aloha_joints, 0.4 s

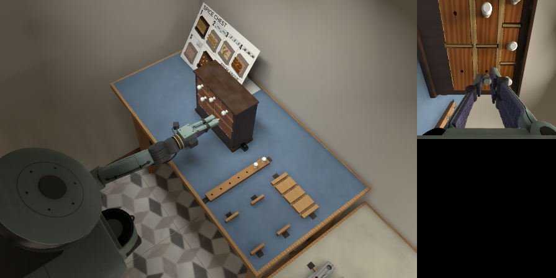R joints -104 66 84 129 -24 -28 43, 759 234 162, 100 0 1, -1 0 100, 15. Torso joints 597. Base. Camera 217 -504 1339, 34 47 -82, 81 -58 0
[-1.809, 1.150, 1.469, 2.256, -0.412, -0.495, 0.755, 0.13, 0.597, 0.000, 0.000, 0.000]

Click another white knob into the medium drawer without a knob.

[-1.794, 1.150, 1.464, 2.243, -0.411, -0.499, 0.754, 0.00, 0.597, 0.000, 0.000, 0.000]
